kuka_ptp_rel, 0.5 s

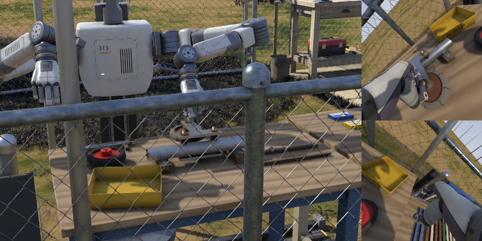R joints 82 44 -57 102 -121 95 -132, 604 -208 222, 0 0 -100, 100 -1 0, 48, tips 15 15 124, 24 78 125, 6 79 125, -10 40 66, -21 39 60. L joints 112 61 -114 134 57 -72 83, 468 214 103, 0 -1 -100, -100 -6 0, 5, tips 18 -33 106, 18 -60 107, 7 -45 62, -10 -42 56, -22 -41 51. Torso joints 593. Base. Camera 2090 -86 651, -94 16 -31, 17 98 -2

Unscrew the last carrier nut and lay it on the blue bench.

R: PTP_REL {A1 -0.03, A2 -0.05, A3 -0.05, A4 0.08, A5 -0.08, A6 0.02, A7 0.10}
R: GRIP(48.6)
L: PTP_REL {A1 0.10, A2 -21.64, A3 -1.03, A4 -14.75, A5 25.59, A6 -27.07, A7 59.12}
L: GRIP(0.0)
